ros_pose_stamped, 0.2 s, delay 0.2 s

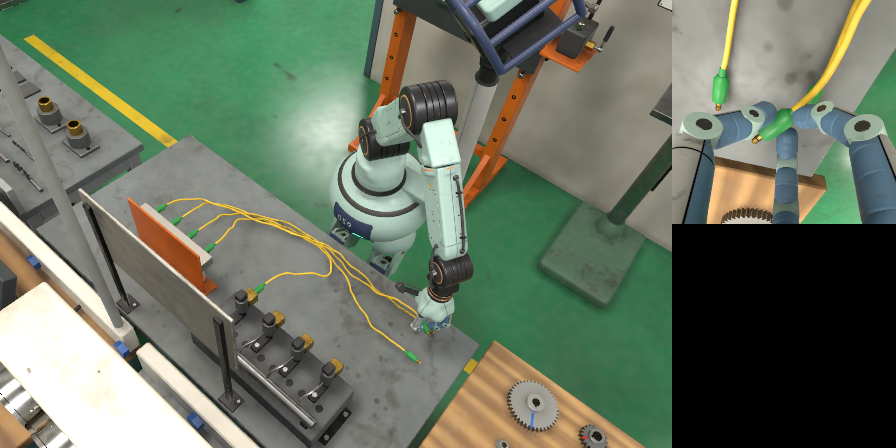R 258 378 918, 0 1 -100, -98 22 0, 13, tips 0 -15 147, 12 9 145, -10 9 145. Base. Camera 980 515 2117, -53 -33 -78, -63 77 10
pose: {position: {x: 0.2585, y: 0.3778, z: 0.9183}, orientation: {x: -0.625, y: 0.780, z: 0.003, w: 0.006}}
gripper: {position: 0.0126}
thumb: {thumb_x: 0.0000, thumb_y: -0.0154, thumb_z: 0.1465}
index: {index_x: 0.0115, index_y: 0.0089, index_z: 0.1450}
middle: {middle_x: -0.0096, middle_y: 0.0087, middle_z: 0.1445}
base: {forward: 0.0000, left: 0.0000, turn_left: 0.000}

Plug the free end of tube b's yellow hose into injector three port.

pose: {position: {x: 0.2749, y: 0.3506, z: 0.9244}, orientation: {x: -0.588, y: 0.809, z: -0.001, w: 0.006}}
gripper: {position: 0.0000}
thumb: {thumb_x: 0.0000, thumb_y: -0.0056, thumb_z: 0.1417}
index: {index_x: 0.0036, index_y: 0.0027, index_z: 0.1400}
middle: {middle_x: -0.0030, middle_y: 0.0019, middle_z: 0.1403}
base: {forward: 0.0001, left: 0.0000, turn_left: 0.000}
